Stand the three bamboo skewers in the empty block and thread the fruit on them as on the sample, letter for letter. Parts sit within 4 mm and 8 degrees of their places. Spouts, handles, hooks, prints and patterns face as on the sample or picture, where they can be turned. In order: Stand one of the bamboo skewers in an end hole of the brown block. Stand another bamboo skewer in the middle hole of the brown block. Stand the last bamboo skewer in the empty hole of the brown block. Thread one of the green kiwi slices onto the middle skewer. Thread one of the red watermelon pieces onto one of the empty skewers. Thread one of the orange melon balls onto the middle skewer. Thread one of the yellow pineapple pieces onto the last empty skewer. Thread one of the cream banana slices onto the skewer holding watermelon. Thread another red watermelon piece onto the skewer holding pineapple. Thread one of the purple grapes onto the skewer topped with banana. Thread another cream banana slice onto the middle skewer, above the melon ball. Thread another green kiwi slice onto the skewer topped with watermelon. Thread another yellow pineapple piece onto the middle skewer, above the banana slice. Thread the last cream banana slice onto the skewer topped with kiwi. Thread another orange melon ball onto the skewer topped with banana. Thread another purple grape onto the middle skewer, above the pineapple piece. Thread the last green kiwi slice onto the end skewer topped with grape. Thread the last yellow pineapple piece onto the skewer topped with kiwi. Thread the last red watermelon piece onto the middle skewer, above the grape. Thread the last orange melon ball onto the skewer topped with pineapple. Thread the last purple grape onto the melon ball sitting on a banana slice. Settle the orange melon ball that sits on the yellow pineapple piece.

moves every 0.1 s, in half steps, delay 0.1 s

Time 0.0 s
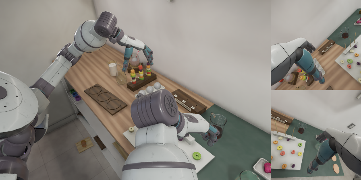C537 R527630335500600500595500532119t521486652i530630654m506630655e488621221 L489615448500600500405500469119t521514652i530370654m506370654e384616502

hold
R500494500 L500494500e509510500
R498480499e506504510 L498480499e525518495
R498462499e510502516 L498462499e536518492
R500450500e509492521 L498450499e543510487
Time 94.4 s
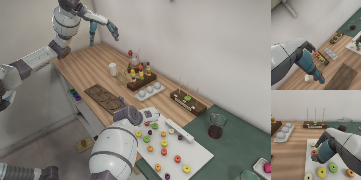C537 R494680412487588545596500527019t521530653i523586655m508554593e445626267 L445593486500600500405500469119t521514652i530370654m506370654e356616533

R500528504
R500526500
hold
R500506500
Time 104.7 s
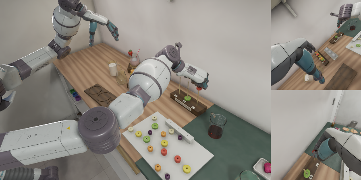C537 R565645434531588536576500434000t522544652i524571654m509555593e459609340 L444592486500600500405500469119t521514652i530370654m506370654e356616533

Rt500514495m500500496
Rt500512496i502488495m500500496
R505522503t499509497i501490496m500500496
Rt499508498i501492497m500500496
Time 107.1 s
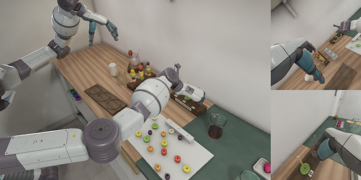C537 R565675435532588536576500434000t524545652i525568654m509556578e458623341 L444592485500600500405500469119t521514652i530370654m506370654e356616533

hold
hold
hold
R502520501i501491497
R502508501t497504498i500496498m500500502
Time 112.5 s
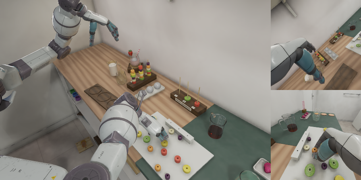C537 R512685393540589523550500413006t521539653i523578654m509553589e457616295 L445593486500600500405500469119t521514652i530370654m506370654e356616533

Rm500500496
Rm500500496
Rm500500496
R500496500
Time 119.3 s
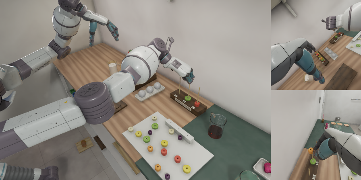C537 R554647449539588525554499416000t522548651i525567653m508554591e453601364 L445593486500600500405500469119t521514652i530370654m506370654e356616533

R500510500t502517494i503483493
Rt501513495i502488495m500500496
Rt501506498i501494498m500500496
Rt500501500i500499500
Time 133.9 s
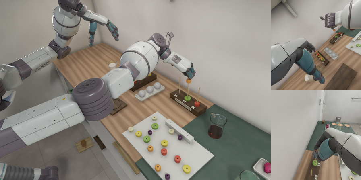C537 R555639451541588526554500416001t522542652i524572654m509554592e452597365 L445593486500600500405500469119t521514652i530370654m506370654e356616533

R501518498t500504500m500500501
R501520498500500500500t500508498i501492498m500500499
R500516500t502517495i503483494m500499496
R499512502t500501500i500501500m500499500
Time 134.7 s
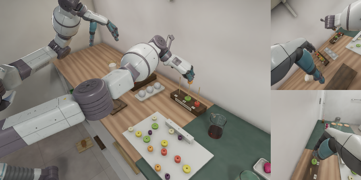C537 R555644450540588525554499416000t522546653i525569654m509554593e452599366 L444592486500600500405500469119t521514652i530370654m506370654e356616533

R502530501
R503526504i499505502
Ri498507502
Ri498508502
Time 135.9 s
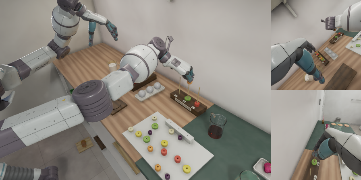C537 R555644450542587525554498416000t521545653i525567654m509555593e452600365 L444592485500600500405500469119t521514652i530370654m506370654e356616533

Ri496513503
Ri496514503
hold
R503548504i496515503
R504552502
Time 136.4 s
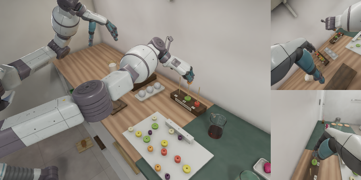C537 R555644450542587525554498416000t521545653i525569654m509555593e452600365 L444592485500600500405500469119t521514652i530370654m506370654e356616533

R504556502i495515503
R505558503
hold
Ri495516504
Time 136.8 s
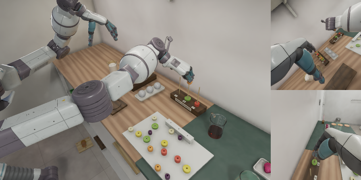C537 R555644450543587525554497416000t521545653i525569654m509555593e452600365 L443592485500600500405500469119t522514652i530370654m506370654e356616533

hold
Ri495517504
R506554501
R506544501i494518502
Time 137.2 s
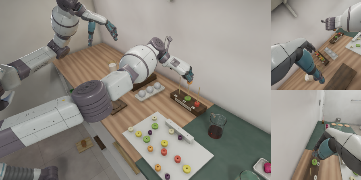C537 R554644450543587525555497416000t521545653i525569656m509555593e452600365 L443592485500600500405500469119t521514652i530370654m506370654e356616533

R507534499
R507522499
R505510498
R505500496
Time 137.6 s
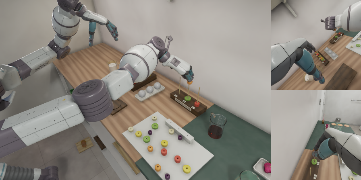C537 R554644451541588525555498416000t521545653i524573656m509555593e452599365 L444592486500600500405500469119t522514652i530370654m506370654e356616533

R505496494
Ri496510501
R502500496i497504500
Ri499496499
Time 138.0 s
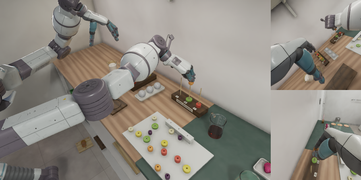C537 R555643450540588525555499416005t522545653i522585658m509555593e452598365 L445592485500600500405500469119t522514652i530370654m506370654e356616533

Ri502488498
Ri502487498
hold
R500502500
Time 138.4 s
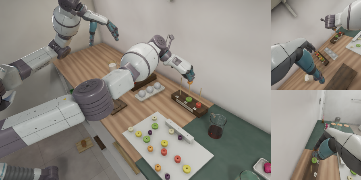C537 R555643450540588525555499416000t522545653i524574656m509555593e452598365 L445592486500600500405500469119t521514652i530370654m506370654e356616533

hold
hold
R501498503t500498500i500502499
R502494501t500494500i499506499
R501494498t500491500i499510499
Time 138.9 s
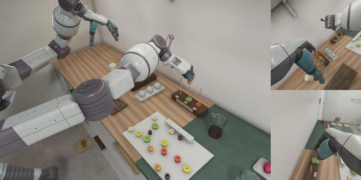C537 R555643450540588525554499416000t522544653i524572655m509555593e452598365 L445592486500600500405500469119t521514652i530370654m506370654e356616533

R504498493t500489500i499511500
R506502492t500490500i499510501
R506504492t500493500
R505504496i499503500
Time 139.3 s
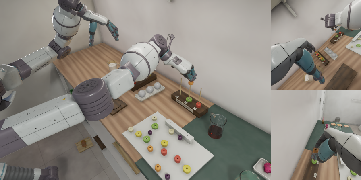C537 R555642449539588525555499416015t521533653i523583655m509555593e452598365 L445592486500600500405500469119t521514652i530370654m506370654e356616533

hold
R500502500
hold
hold
hold
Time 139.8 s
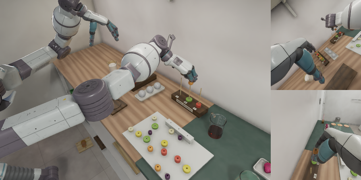C537 R556643448539588525555499416020t521530653i522586655m509555593e452598364 L445593486500600500405500469119t521514652i530370654m506370654e356616533

hold
hold
R501500498
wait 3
R501500498504500505500
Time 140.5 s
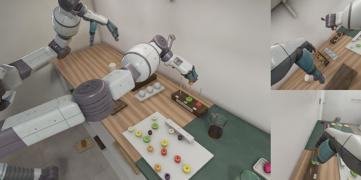C537 R556643448539588525555499416020t521530653i522586655m509555593e452598364 L445593486500600500405500469119t522514652i530370654m506370654e356616533

R505502494509500509500
R510504489517500516500
R512506486521500520500
R510506485522500523500
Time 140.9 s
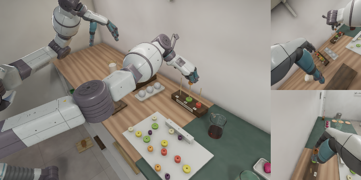C537 R557643447533589532554510416020t521530653i522586655m509555593e453598363 L445593486500600500405500469119t521514652i530370654m506370654e356616533

R509508487522500523500
R506510492517500516500
R505512496511500510500
R500514500
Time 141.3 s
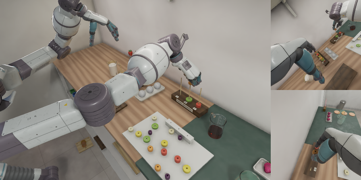C537 R558645445521588544551528419020t521530653i522586655m509555593e454600360 L445593486500600500405500469119t521514652i530370654m506370654e356616533

R496516503
R496512503
hold
hold
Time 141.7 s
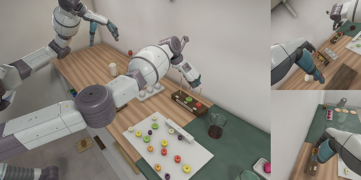C537 R558648446520587545551530419020t521530653i522586655m509555593e454601360 L445593486500600500405500469119t521514652i530370654m506370654e356616533

hold
Rt500503500i500499500
Rt500507500i501495500
hold
Rt500505500i501495500
Rt500505500i500496500
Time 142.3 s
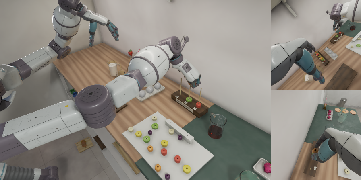C537 R558647446520587545551530419013t521535653i523582655m509555593e454601360 L445593486500600500405500469119t521514652i530370654m506370654e356616533

Ri500496500
Rt500501500i499500500
Rt501506498i501494498m500500498
Rt501513496i502488496m500499496
Rt502518495i503483495
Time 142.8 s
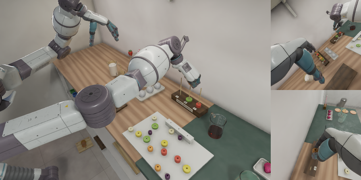C537 R558647446520587545551530419009t522538654i523580655m509555593e454601360 L445593486500600500405500469119t522514652i530370654m506370654e356616533

Rt501517495m500500496
Rm500500496
Rm500500496
Rt502516495i502484495m500500496
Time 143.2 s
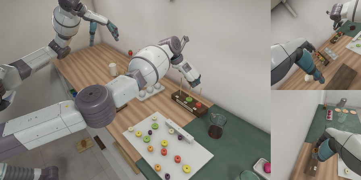C537 R558647446520587545551530419007t521539653i524579654m509554588e454601360 L445593486500600500405500469119t522514652i530370654m506370654e356616533

hold
Rm500500496
hold
Rm500500496
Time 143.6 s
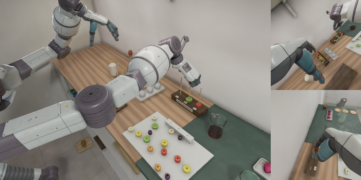C537 R558647446520587545551530419007t521539653i524579654m509554584e454601360 L445593486500600500405500469119t521514652i530370654m506370654e356616533

R499500502497500496500
R498500504495500493500
R496500507489500490500t503516495m500502498
R495500509484500487500
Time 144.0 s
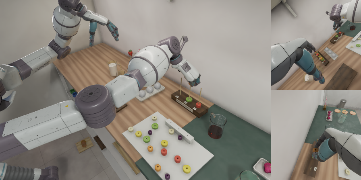C537 R558647446522588543552527419007t521539653i523579654m509554580e454601360 L445593486500600500405500469119t521514652i530370654m506370654e356616533

R494502511483500484500
R496502512484500483500
R496502512483500484500
R496502512483500484500
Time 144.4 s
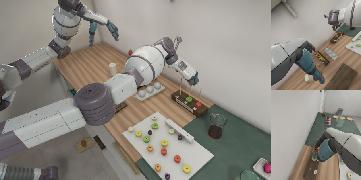C537 R557647448532589533554511417007t522540653i523579654m509556578e453601363 L444593486500600500405500469119t522514652i530370654m506370654e356616533

R496502507486500488500
R498502504491500491500
R499504502
R499508502
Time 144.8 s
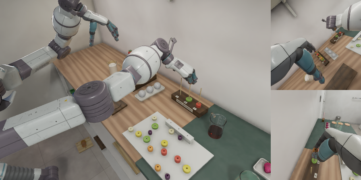C537 R557647449539589525554500416007t522540653i523579654m509556578e452600365 L444593486500600500405500469119t521514652i530370654m506370654e356616533

R500510500
R500512500
hold
hold
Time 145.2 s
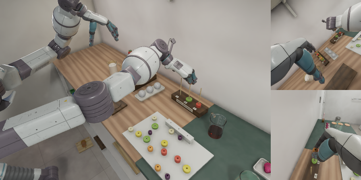C537 R556648449540588525554499416008t523540653i523579654m509556578e452601365 L444592486500600500405500469119t521514652i530370654m506370654e356616533

hold
R503510499t500519494i503480494
R503512499t501524492i504476491
R502514501i504475491
R502516501
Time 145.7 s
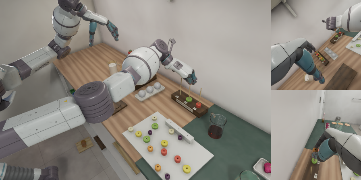C537 R556648449540588525555499416007t522540653i523579654m509556578e452601365 L444592486500600500405500469119t521514652i530370654m506370654e356616533

hold
R503518499
R504518500
R504520500
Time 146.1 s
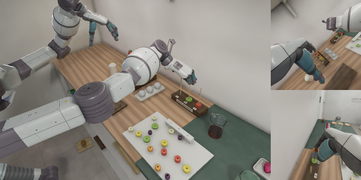C537 R556649449540588525555499416007t522540653i523578654m509556578e452601365 L444592486500600500405500469119t522514652i530370654m506370654e356616533

hold
hold
hold
hold
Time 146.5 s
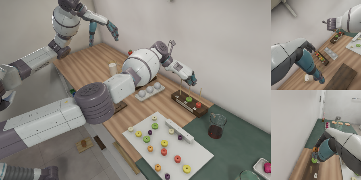C537 R557651449539588525555500416007t522540653i523578654m509556578e452602365 L445593486500600500405500469119t521514652i530370654m506370654e356616533

hold
hold
R500502500t501513496i502487496
R500500500t501500500i500499500
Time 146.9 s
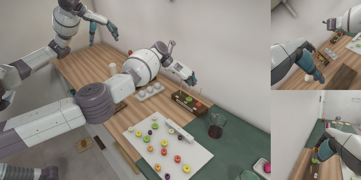C537 R557651449539588525555500416007t521540653i523578654m509556578e452602365 L444592486500600500405500469119t521514652i530370654m506370654e356616533

Rt500499500i500501500
R503500499
Rt500500499i500501500
R500496500t500499500
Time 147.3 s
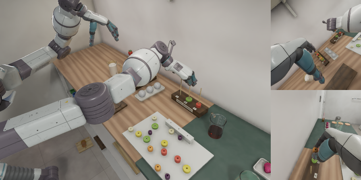C537 R557651449539589525555500416010t521537653i523580655m509556578e452602365 L445593486500600500405500469119t521514652i530370654m506370654e356616533

R499478502t500497500i499503500
R499462502t500497500
R497468501m500500501
R497488501t500497500i500501500m500499506
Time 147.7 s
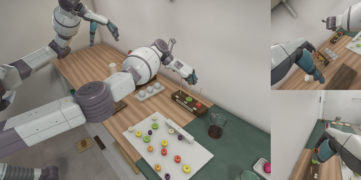C537 R557647449539588525554500416014t521535653i523583655m509556578e452600365 L445593486500600500405500469119t521514652i530370654m506370654e356616533

Rm500498509
Rm500498509
Rm500498505
Rm500499504
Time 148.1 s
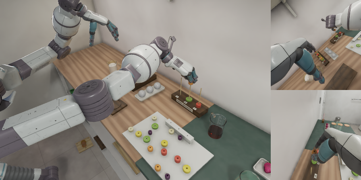C537 R557645449539589525554500416016t521533653i523584655m509554586e452599365 L445593486500600500405500469119t521514652i530370654m506370654e356616533

R502500501t500503500i500497500m500501505
R506498501t500506500i500494500
R509500500t500509500i501491500
Rt500510500i501490500
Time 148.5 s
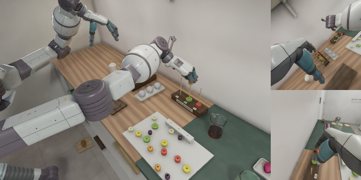C537 R557645449539589525555500416013t521535653i523581655m509554592e452599366 L445593486500600500405500469119t522514652i530370654m506370654e356616533

Rt500501500i500497500
Rt501509498i502489497m500500497
Rt500499500i500498500m499500500
Rt500502501i500498501m500500501
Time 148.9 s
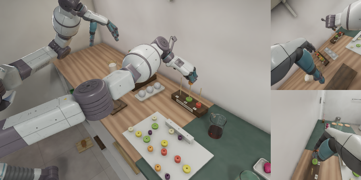C537 R558645449539589525554500416001t521542653i524573654m509555592e452599367 L445593486500600500405500469119t521514652i530370654m506370654e356616533

Rt500500501
R500504500t501506499i501494498m500500499
R500510500t500502500i500500499m500499500
R500518500i500501500m500499500
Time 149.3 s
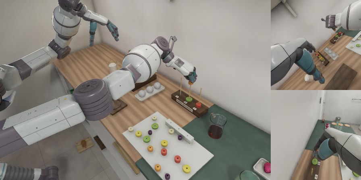C537 R558645449539589525554500416000t522545653i524570655m509555593e452599366 L445593486500600500405500469119t521514652i530370654m506370654e356616533

R500522500i499504501m500500501
R502524501t499501500i500499500
R502526501t499506498i501493498m500500497
Rt499509497i502490497m500499496
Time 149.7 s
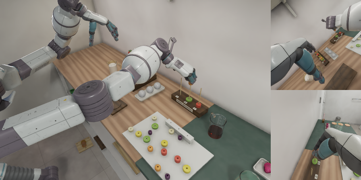C537 R557647449540588525554500416000t523547653i524570655m509554593e452600366 L444592485500600500405500469119t522514652i530370654m506370654e356616533

Ri501491497
R505524503t498507498i501492498m500500496
Rt498506498i501493498m500500496
R504524502m500500496
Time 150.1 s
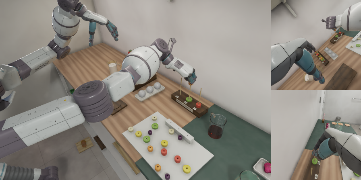C537 R557647449540588525554499416000t524548653i525570655m509553589e452601366 L444592485500600500405500469119t521514652i530370654m506370654e356616533

R504528502t498504499i501495498m500500496
R504532502t498503499i500496499m500500496
R504534502i500497499
R505534503t497504499i500496499m500501497
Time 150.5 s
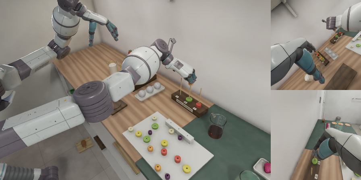C537 R557648449540588526554499416000t525547653i525570654m509554583e452601366 L444592485500600500405500469119t521514652i530370654m506370654e356616533

hold
Ri500495499m500501498
Rm500501498
hold
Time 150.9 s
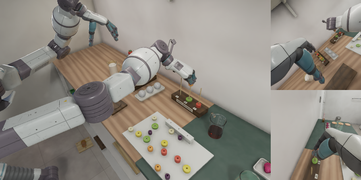C537 R557649449540588526554500416000t525547653i525569655m509555581e452602366 L444592485500600500405500469119t521514652i530370654m506370654e356616533

R504532500t497502499i500498499m500500501
R504546500t497501499i500500499m500500503
R502566501m500499505
R502590501i500499500m500499505
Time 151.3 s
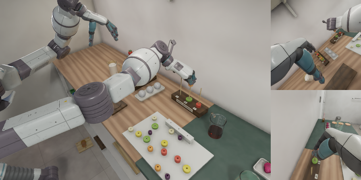C537 R557650448540588526554500416000t526546653i525569654m509555581e452602365 L444592485500600500405500469119t521514652i530370654m506370654e356616533

R504606500t496506499i501494499
R504614500t497514496i502487496m500500501
R504606502t497522492i503480491m500501498
R504596502t497519493i502483493m500500496
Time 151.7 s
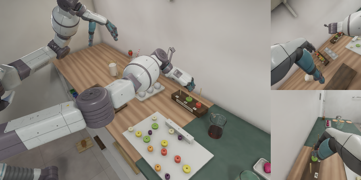C537 R557661448541588526554499416000t527546653i525569654m509554585e453608365 L444592485500600500405500469119t522514652i530370654m506370654e356616533

R504580502t497516495i502486495
R504570502t496514496i502488496m500500496
R504558502t496512496i502489496
Rt496508497i501492497m500501497
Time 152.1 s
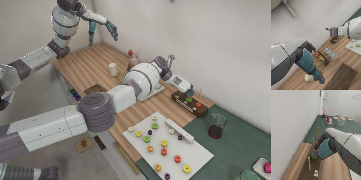C537 R556671448541588526554499416000t527547653i525569654m509554581e453613365 L444592485500600500405500469119t521514652i530370654m506370654e356616533

Rt495503499i500497499m500501498
Rt495504499i500496499m500501500
Rt496507498i501493498
R505528503t495505498i500495498m500500502
R504514502t495495500i499505500m500499506
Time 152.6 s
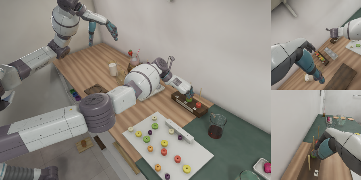C537 R556672448541588526554499416000t527547653i525569654m509556579e453614365 L444592485500600500405500469119t522514652i530370654m506370654e356616533

R504502502t495485501i498515501m500499510
R502494501t496481501i498519501m500499511
R502478501t497482500i497518500
R500458500t499492500i499509500m500499504
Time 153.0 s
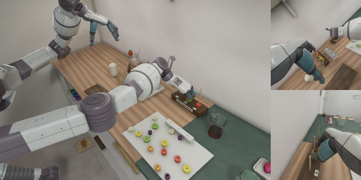C537 R557672448539589525555500416017t522532654i523585655m509554590e453613365 L445593486500600500405500469119t521514652i530370654m506370654e356616533

R498434499i499502500m500500502e503474499
R498410499i500499500
R496394491i500498500
R486396479
